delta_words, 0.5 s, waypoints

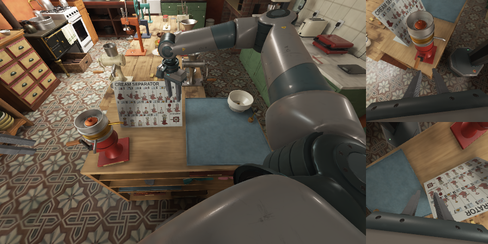R -43 475 558, 3 100 8, -83 -2 56, 44. L -580 470 261, 40 86 30, 60 0 -80, 36. Base. Head -32 50. Camera 1601, 0 77 63, 100 0 0

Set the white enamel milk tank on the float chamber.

R right 197 down 57 away 91 tipaway 2 ccw 2 tipright 2 L right 0 B500500500 E500500
